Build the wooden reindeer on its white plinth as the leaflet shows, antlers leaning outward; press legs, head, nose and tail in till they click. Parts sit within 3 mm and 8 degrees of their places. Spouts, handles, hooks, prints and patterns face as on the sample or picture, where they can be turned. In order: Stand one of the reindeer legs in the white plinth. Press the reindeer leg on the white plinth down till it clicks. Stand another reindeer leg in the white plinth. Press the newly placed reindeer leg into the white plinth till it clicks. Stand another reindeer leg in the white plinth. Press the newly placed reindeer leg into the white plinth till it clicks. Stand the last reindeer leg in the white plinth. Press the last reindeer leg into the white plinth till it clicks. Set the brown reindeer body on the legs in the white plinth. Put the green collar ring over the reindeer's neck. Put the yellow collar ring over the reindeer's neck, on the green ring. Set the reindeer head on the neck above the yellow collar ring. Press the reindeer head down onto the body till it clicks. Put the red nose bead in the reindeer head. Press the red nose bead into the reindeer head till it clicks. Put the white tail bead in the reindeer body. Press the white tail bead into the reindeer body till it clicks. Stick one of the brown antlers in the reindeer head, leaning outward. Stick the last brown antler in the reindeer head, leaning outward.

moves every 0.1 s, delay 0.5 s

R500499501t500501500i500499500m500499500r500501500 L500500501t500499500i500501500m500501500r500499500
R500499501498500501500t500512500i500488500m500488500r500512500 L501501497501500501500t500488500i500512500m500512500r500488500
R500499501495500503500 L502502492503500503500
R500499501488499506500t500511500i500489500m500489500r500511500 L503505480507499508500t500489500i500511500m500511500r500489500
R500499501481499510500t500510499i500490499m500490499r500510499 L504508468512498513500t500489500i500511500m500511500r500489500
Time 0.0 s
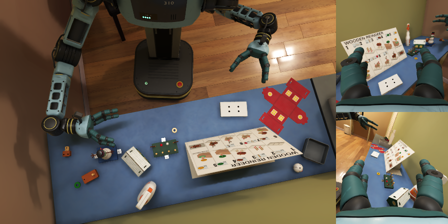C580 R449725275600507498501458409112t519434631i519566631m481566631r481434631e399728352 L582722328460507409410514541112t519566631i519434631m481434631r481566631e550746425

R499499502474497514500t500511500i500490500m500490500r500510500 L503512455517497518500t500489500i500511500m500511500r500489500
R499500502469496518500t500511500i500489500m500489500r500511500 L501513446522495523500t500489500i500511500m500511500r500489500
R499500502466493520500t500512500i500489500m500489500r500511500 L497514442526493527500t500489500i500511500m500511500r500489500
R499499502466491520500t500512500i500489500m500489500r500511500 L491513443529491529500t500489500i500511500m500511500r500489500e545504460
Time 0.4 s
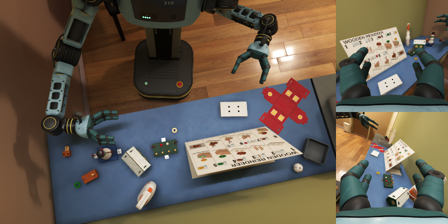C580 R449725275600509498502455411095t519445631i519556632m481556632r481444632e399727352 L582722326460508409410512541095t519555631i519444631m481444631r481556631e551746425

R498499501466489521500t500512500i500489500m500489500r500511500 L484511448530489530500t500489500i500511500m500511500r500489500e536504456
R498499501467488521500t500512500i500489500m500489500r500511500 L477509454530487531500t500488500i500511500m500511500r500489500e526504453
R498499502467486521500t500512500i500488500m500488500r500512500 L470507462530484530500t500488500i500512500m500512500r500488500e518504453
R498499502468484521500t500512500i500488500m500488500r500512500 L465505468531482530500t500487500i500512500m500512500r500488500e509504452
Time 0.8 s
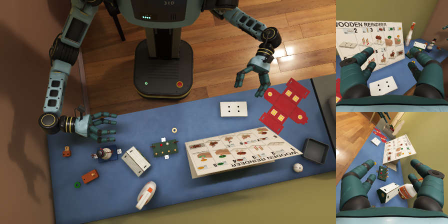C580 R449725275597525496515431429072t519457631i519545631m481545631r481455631e397726352 L582727310460518410409483538072t519543631i519455631m481455631r481545631e564748419

R499499502469482522500t500506500i500487500m500487500r500513500 L460504474531481529500t500494500i500513500m500513500r500487500e500504451
R499499501471481522500t500505500i500494500m500494500r500506500 L456503477530480529500t500494499i500506499m500506499r500494499e491504449
R499500501474481521500i500494500m500494500r500506500 L451503481529478527500i500506499m500506499r500494499e482504449
R499499501477481519500t500505499i500495498m500495498r500505498 L448503484529477526500t500495498i500505498m500505498r500495498e474503449
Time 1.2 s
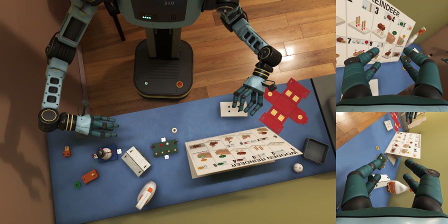C580 R448726275588547493542416465045t519472631i519533632m481533632r481467632e395723351 L577731292461535415420442513046t519529632i519467632m481467632r481533632e578750405

R499500501482484516500t500507498i500490497m500490497r500510497 L445503486529475525500t500493498i500509497m500509497r500491497e471501450
R500499501487489511500t500500499i500498500m500498500r500502500 L444503487529474525500t500499500i500502500m500502500r500498500e478495452
R500499502492493507500t500498501i500501501m500501501r500499501 L443505487528472523500t500498500i500505499m500505499r500495499e487490454
R500499502 L443507486527471522500t500501501i500499501m500499501r500501501e491485455
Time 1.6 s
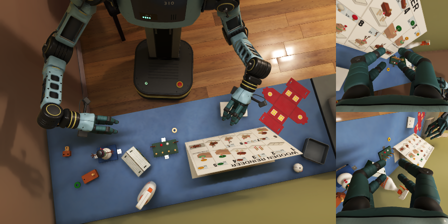C580 R447726275573567490568428511023t519481631i519521632m481521632r481479632e393718350 L560734282464554424450420467023t519519631i519479631m481479631r481521631e577752384

L444510483527469521500t500503501i500498501m500498501r500502501e489482455
L445513480527468520500e485479455
L447516476526467518500e481476455
L449519471525467516500e478473456
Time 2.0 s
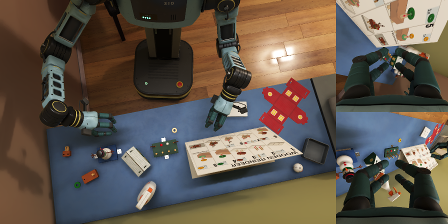C580 R447726275563576487575443534016t519484630i519516631m481516631r481484631e392716349 L541736277468569435489429430014t519515630i519485630m481485630r481515630e569751367

L453523466524466515500e476469457
L457526462523466514500e475464458
L464530461521468511500e476462462
L472533464517473509500e477463468
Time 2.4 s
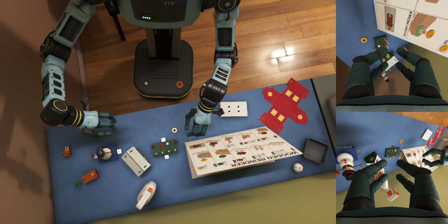C580 R447726275563577487575445536019t519482632i519517631m481517631r481483631e392716349 L524740272472580447527453416017t519517631i519483630m481484630r481516630e566746356

L481534472512479506500e483471478
L488532481507486505500e489480486
L495527490504492503500e496489493
L498520496e501495497
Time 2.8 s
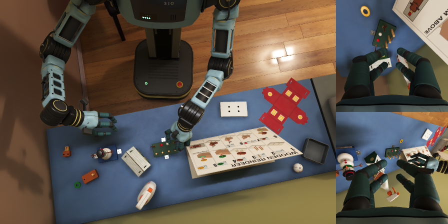C580 R447726275563577487575444535019t519483632i519517631m481517631r481483631e392716349 L508748260478589461565484426018t519518631i519483631m481483631r481517631e558736341

L500513500
hold
L501502501
hold
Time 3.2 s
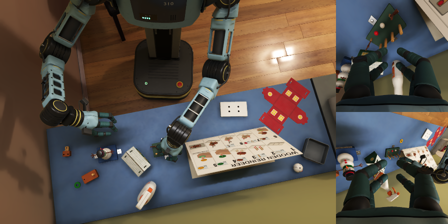C580 R447726275563577487575444535019t519483632i519517631m481517631r481483631e392716349 L501761250481593470582499443018t519518631i519483631m481483631r481517631e551724331

hold
hold
hold
hold
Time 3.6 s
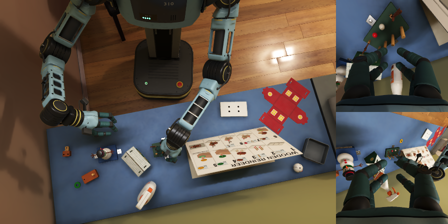C580 R447726275563577487575444535019t519483632i519517631m481517631r481483631e392716349 L501764250480593470583500444018t519518631i519483631m481483631r481517631e551724331

hold
R502499502 L501499502
hold
L502498502
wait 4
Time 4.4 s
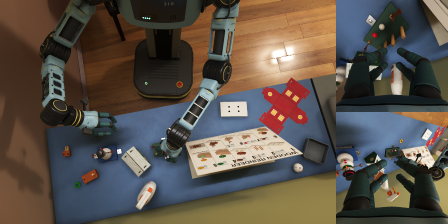C580 R447726275563577487575444535019t519483632i519517631m481517631r481483631e392716349 L501764250480593470583500444018t519518631i519483631m481483631r481517631e551724331

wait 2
L500502501
L500504501e501497499
L501508500499500501500e503498499
L502511500e504498499
L502512500
L501511501
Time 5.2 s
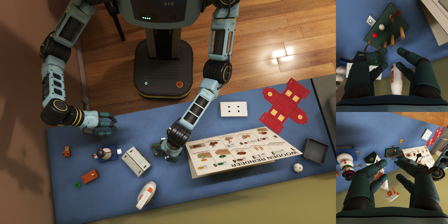C580 R447726275563577487575444535019t519483632i519517631m481517631r481483631e392716349 L501764250480593470583500444018t519518631i519483631m481483631r481517631e552724331

L500509501
L500506501
hold
hold
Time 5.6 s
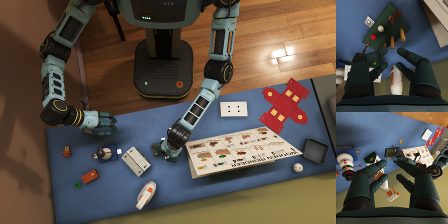C580 R447726275563577487575444535019t519483632i519517631m481517631r481483631e392716349 L501768249479593470583500444018t519518631i519483631m481483631r481517631e553724331

L501500502
hold
hold
hold
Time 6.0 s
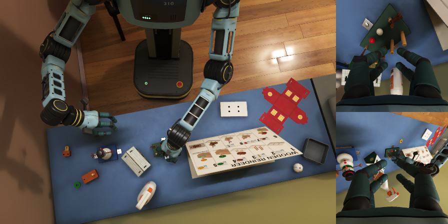C580 R447726275563577487575444535019t519483632i519517631m481517631r481483631e392716349 L501771249479593470583500444018t519518631i519483631m481483631r481517631e553724331

hold
L501500501t500496500i500504500m500504500r500496500
L501500501500500499500
Lt500495500
Lt500495500i500504500m500504500r500496500
L501499501t500495500i500504500m500504500r500496500
Lt500495500i500504500m500504500r500496500
Lt500497500i500502500m500504500r500496500
Lt500501500i500499500m500504500r500496500
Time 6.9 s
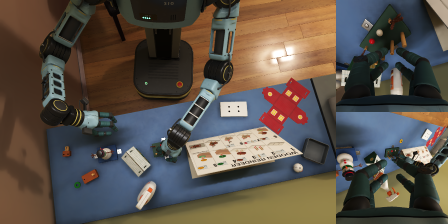C580 R447726275563577487575444535019t519483632i519517631m481517631r481483631e392716349 L501771249480593470583500444012t519514631i519486631m481486631r481514631e553724331

Lm500504501r500496501
Lm500504501r500496501
Lt500496499i500504499m500502499r500498499
Lt500492498i500510497m500507496r500493496
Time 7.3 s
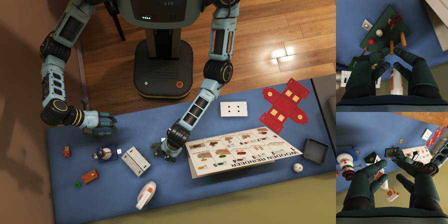C580 R447726275563577487575444535019t519483632i519517631m481517631r481483631e392716349 L501771249480593470583499444005t519510631i519488631m481491631r481509631e552724331

L501498501t500489496i500515494m500512493r500488493
L501495501
L501489501i500515494
L501482501
L501474502
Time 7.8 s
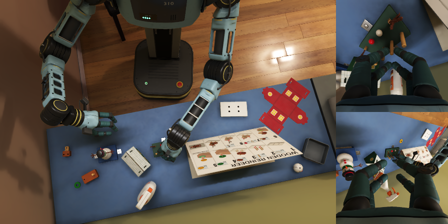C580 R447726275563577487575444535019t519483632i519517631m481517631r481483631e392716349 L501771249480593470583499444007t519511631i519488631m481493632r481507632e553724331

L501468505i500514494
L502465513
L503465523
L505469537501499500500
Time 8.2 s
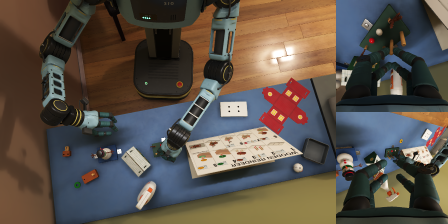C580 R447726275563577487575444535019t519483632i519517631m481517631r481483631e392716349 L501769249480593470583499444003t519508631i519489631m481494630r481506630e553724331

L507476549e527513511
L509486559502499500500e533515515
L510494563502499499500e537512517
L510503561502499499500e536509517
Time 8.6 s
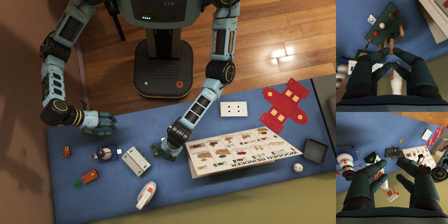C580 R447726275563577488575444535019t519483632i519517631m481517631r481483631e392716349 L501758251480593469583499444003t519508631i519489631m481494630r481506630e556723330

L509507554502499499500e530508517
L507509542
L506508529502499500500
L504505516
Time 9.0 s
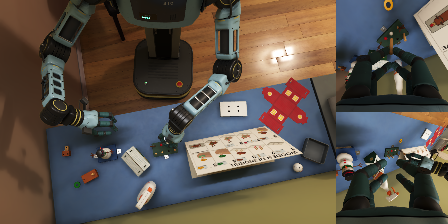C580 R447726275563577488575444535019t519483632i519517631m481517631r481483631e392716349 L503751265480593469584499445003t519508631i519489631m481494630r481506630e564726334

L502503507
hold
hold
hold
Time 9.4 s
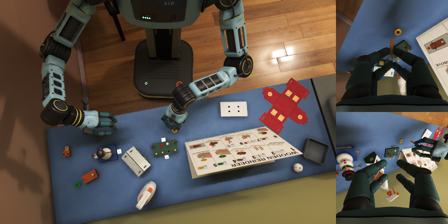C580 R447726275563577488575444535019t519482632i519517631m481517631r481483631e392716349 L506752284482594470584499446003t519508631i519489631m481494630r481506630e575730340

hold
hold
B500504503
B501514512
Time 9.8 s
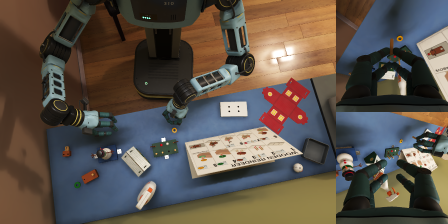C580 R447726275563577487575444535019t519483632i519517631m481517631r481483631e392716349 L507753288482594471585500447003t519508631i519489631m481494630r481506630e577731342

B501530524
R506498501 B501544536
B500554544
B500559549
B500558548
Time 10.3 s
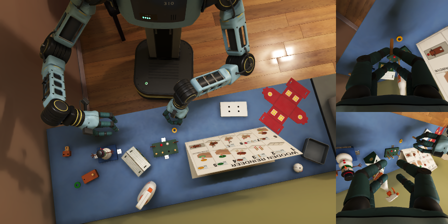C580 R448726275563577488575444536019t519482632i519517631m481517631r481483631e393716348 L508753288482594471585500447003t519508631i519489631m481494630r481506630e577731342

B500552543
L497499501 B500541534
B500527523
B500512510
